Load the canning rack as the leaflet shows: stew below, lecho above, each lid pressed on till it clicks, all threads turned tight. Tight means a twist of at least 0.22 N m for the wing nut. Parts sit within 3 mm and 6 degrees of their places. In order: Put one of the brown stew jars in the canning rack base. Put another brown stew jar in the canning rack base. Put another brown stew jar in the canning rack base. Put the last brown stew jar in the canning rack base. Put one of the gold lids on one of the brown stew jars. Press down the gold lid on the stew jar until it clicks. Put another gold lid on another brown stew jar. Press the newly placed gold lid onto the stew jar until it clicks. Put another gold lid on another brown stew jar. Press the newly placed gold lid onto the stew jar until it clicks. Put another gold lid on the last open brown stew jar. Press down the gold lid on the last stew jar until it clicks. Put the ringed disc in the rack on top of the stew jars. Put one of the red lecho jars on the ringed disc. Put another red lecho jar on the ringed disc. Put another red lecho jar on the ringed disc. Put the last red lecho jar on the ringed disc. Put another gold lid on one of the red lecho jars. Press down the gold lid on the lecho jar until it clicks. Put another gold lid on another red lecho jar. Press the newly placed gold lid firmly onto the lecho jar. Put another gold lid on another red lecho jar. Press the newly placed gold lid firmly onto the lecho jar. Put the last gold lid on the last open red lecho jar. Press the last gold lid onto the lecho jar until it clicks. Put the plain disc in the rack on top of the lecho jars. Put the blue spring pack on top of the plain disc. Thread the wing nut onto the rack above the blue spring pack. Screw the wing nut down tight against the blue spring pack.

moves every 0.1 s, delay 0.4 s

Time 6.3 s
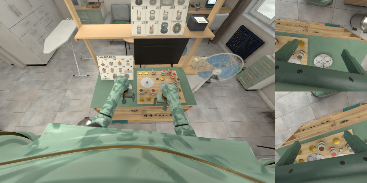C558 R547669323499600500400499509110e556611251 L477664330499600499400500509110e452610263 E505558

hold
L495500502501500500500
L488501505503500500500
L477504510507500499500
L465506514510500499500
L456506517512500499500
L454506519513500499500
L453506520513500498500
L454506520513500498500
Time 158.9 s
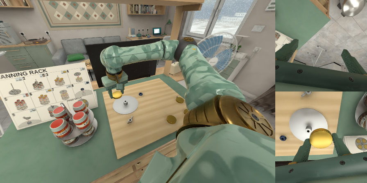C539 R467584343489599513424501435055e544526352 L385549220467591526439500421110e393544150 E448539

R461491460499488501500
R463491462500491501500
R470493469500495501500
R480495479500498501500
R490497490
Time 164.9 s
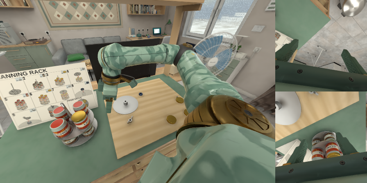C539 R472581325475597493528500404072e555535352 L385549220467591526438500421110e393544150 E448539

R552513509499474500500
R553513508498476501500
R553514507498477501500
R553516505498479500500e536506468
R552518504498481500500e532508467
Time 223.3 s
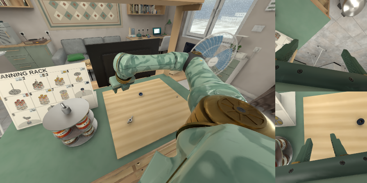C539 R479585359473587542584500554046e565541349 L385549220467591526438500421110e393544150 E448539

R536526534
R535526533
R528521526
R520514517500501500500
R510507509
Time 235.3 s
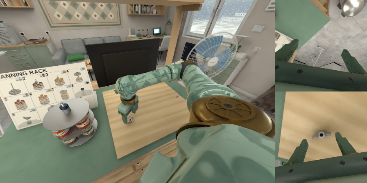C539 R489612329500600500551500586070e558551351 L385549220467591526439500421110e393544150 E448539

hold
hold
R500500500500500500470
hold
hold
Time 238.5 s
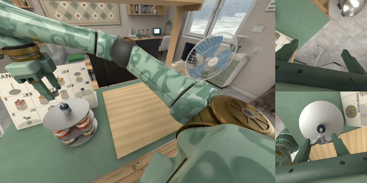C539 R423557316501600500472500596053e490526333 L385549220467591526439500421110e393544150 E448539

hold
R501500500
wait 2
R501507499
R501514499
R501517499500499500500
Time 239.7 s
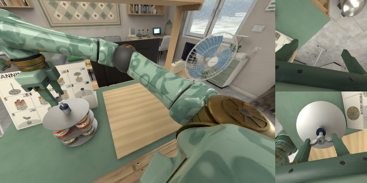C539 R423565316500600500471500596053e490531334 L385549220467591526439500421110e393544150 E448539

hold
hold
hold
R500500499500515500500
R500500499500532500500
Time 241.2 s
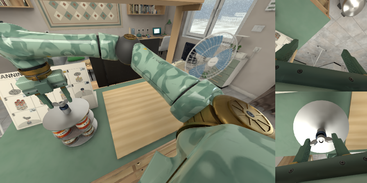C539 R423569316500600500594500534053e493521334 L385549220467591526439500421110e393544150 E448539

R500501499500559500500
R500501499500559500500
R500501499501559500500e500490494
R500501499501560500500e499498498
R500501499500560500500e499501500
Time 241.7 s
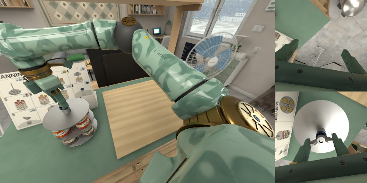C539 R423570316500600500572500430053e494511330 L385549220467591526439500421110e393544150 E448539

R500501499500560500500e499501500
R500501499500559500500e500500500
R500501499500559500500e500500500
R500501499501559500500e499501500
R500501499501560500500e499501500
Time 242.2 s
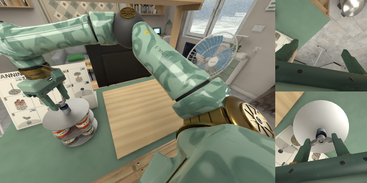C539 R423569316500600500469500405053e494508328 L385549220467591526438500421110e393544150 E448539

R500501500500560500500e500500500
R500501500500559500500e500497498
R500501499500553500500
R500501499500544500500
R500501499500531500500
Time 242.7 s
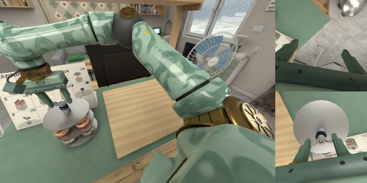C539 R423570316500600500401500485053e494508328 L385549220467591526439500421110e393544150 E448539

R501501499500521500510
R501501500500511500508
R500501500
hold
R501499499500497500500
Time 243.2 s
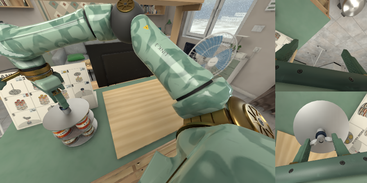C539 R423570316500600500417500555061e494503325 L385549220467591526439500421110e393544150 E448539

R501499499500485500500
R501499500500470500500
R500499500500456500500
R500500500500446500500
R500500500500441500500
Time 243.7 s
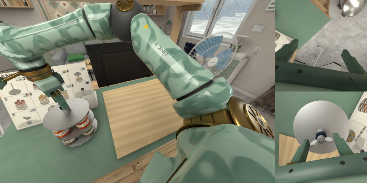C539 R423570316500600500414500550061e494504326 L385549220467591526439500421110e393544150 E448539

R501499500500440500500
R500499500500440500500
R500500500500441500500
R501500500500442500500
R501500500501441500500
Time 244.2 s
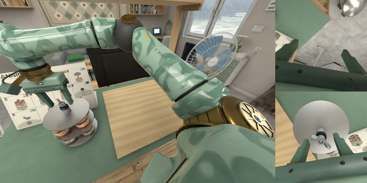C539 R423570316500600500410500456061e494513331 L385549220467591526439500421110e393544150 E448539

R500500499501441500500
R500499499500441500500
R500499500500441500500
R501500500500441500500
R501500500501441499500
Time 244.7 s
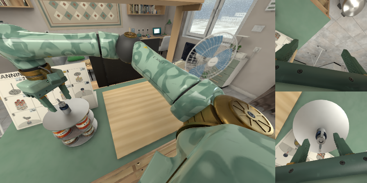C539 R423570316500600500499500400061e493524335 L385549220467591526439500421110e393544150 E448539

R500499500501441500500
R500499499500441500500
R501500499500441500500
R501500500501441500500e495511498
R500500500501441500500e498505499
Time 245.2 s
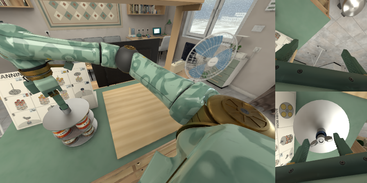C539 R423570316500600500589500455061e491533335 L385549220467591526439500421110e393544150 E448539

R500499500500440500500e500500500
R501499499500440499500e500498500
R501499500500441500500e500499500
R500499500500440500500e500500500
R501499500500440500500e500500500
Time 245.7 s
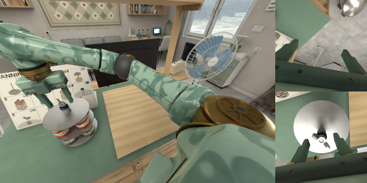C539 R423570316500600500580500559061e490538334 L385549220467591526438500421110e393544150 E448539

R501500499500440500500e500500500
R500499499500441500500e500500500
R500499500500443500500
R500499500500451500500e497508498
R501500500500461500500
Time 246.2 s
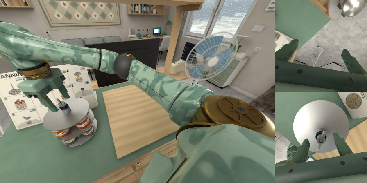C539 R423569316500600500482500598061e490538334 L385549220467591526439500421110e393544150 E448539

R501499499500478500500
hold
hold
hold
R501499500500500500482
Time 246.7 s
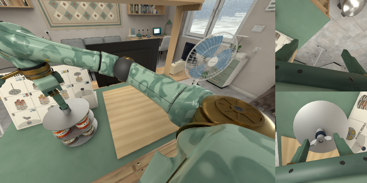C539 R423569316500600500418500557061e488541334 L385549220467591526439500421110e393544150 E448539

hold
hold
hold
R501500500500503500500
R501500500500515500500
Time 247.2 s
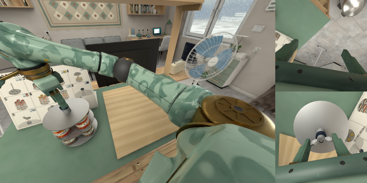C539 R423569316500600500417500556053e488541334 L385549220467591526439500421110e393544150 E448539

R501500500500529500500
R501500500500543500500
R501500500500553500500
R501500500500558500500
R501500500500558500500
R501500499500559500500
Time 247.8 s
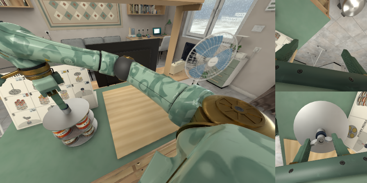C539 R423569316500600500437500578053e490537335 L385549220467591526439500421110e393544150 E448539

R501500499500558499500
R501500499500558499500
R501500499500558500500
R501500499500558500500
R501500498500558500500
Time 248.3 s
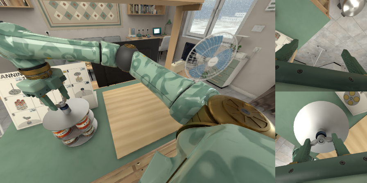C539 R423569316499600500538500593053e492527335 L385549220467591526439500421110e393544150 E448539

R501500498500558500500
R501500498500558500500
R500500498500558500500
R500500498500558500500e500480490
R500500498500558501500
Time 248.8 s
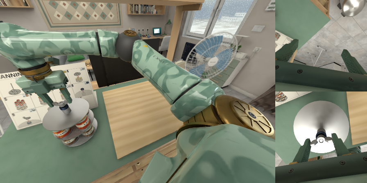C539 R423569316500600500599500510053e494517333 L385549220467591526439500421110e393544150 E448539

R500500498500557501500e500487493
R500500498500558500500e501495497
R499500499500558500500e499500499
R499500499500558501500e501499500
R499500499500558501500e499500500
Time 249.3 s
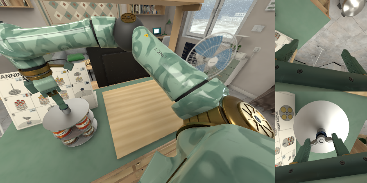C539 R423570316500600500556500417053e494509329 L385549220467591526439500421110e393544150 E448539

R499500499500558500500e501500500
R499500500500558500500e499501500
R499500500500558500500e501500500
R499500500501557500500e500501500
R500500500501558500500e499501500
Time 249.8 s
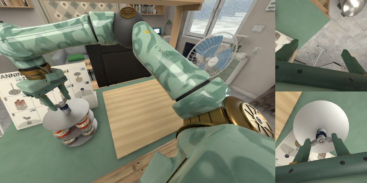C539 R423570316500600500454500411053e494508329 L385549220467591526439500421110e393544150 E448539

R500500500500557500500
R500500500500550500500
R500500500501543500500
R501500500501532500500
R501500500500521500510
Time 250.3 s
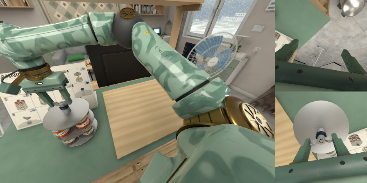C539 R423570316500600500400500498053e494507328 L385549220467591526438500421110e393544150 E448539

R501500500500510500508
R501500500500503500500
hold
R500499500500497500500
R500499500500485500500
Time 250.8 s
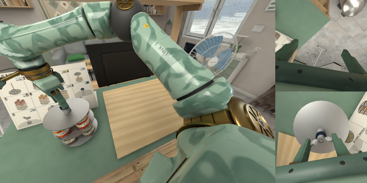C539 R423570316500600500418500557063e494502325 L385549220467591526439500421110e393544150 E448539

R501500500500470500500
R501500500500456500500
R500500500500446500500
R500499500500442500500
R500499500500440500500
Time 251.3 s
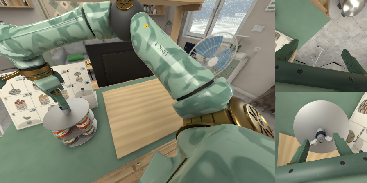C539 R423570316500600500411500545061e494505326 L385549220467591526439500421110e393544150 E448539

R501500499500440500500
R501500499500441500500
R500500500500441500500
R500500500500441500500
R500500500500440500500
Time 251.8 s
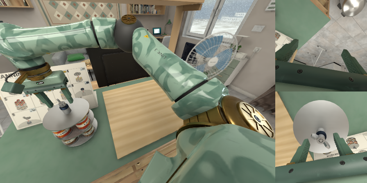C539 R423570316500600500415500447061e494515332 L385549220467591526439500421110e393544150 E448539

R501500500500440500500
R501500500500440500500
R500500499501440500500
R500500499501442500500
R501499499500441500500
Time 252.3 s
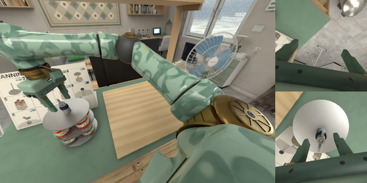C539 R423570316500600500510500400061e493525335 L385549220467591526439500421110e393544150 E448539

R501499500500440499500e494521498
R500500500501440500500
R500501500500441500500e496510498
R501500499500441500500e500500500
R501499499500442500500e500498500
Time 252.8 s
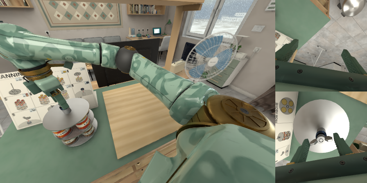C539 R423569316500600500594500465061e490535335 L385549220467591526438500421110e393544150 E448539

R501499500501441500500e500501500
R500499500501441500500e500500500
R500500499500440500500e500501500
R500500500500440500500e500500500
R501499500500441500500e500501500
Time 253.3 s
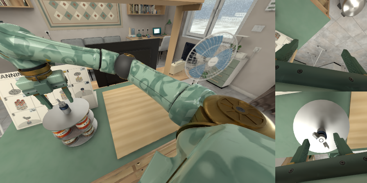C539 R423570316500600500574500568061e490538335 L385549220467591526439500421110e393544150 E448539

R501499500500441500500e500500500
R501500499500442500500e499502500
R500500500500450500500
R500500500500461499500
R500499500500479500500
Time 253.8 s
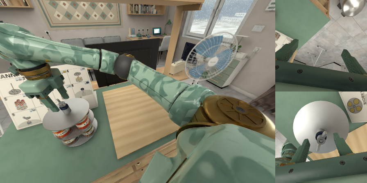C539 R423570316500600500472500596061e490538334 L385549220467591526439500421110e393544150 E448539

R501499499500493500500
hold
hold
R500500500500501500482
hold
